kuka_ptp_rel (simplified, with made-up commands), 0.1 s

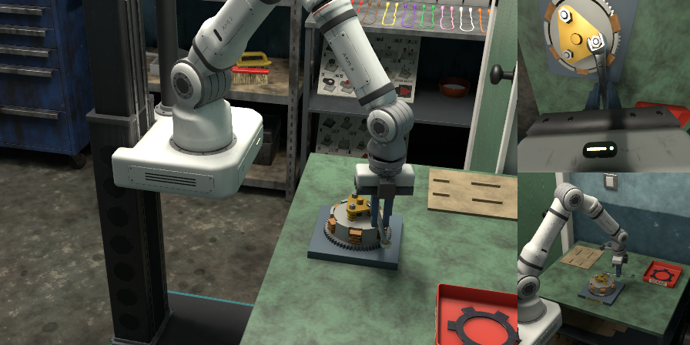R joints 28 33 108 0 39 49, 514 -237 106, 0 0 -100, 97 23 0, 13. Torso joints 509. Base. Camera 555 -1464 890, -20 85 -49, 97 24 1

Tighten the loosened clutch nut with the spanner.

PTP_REL {A1 0.13, A2 -0.12, A3 0.19, A4 0.06, A5 -0.09, A6 0.58}
GRIP(0.3)
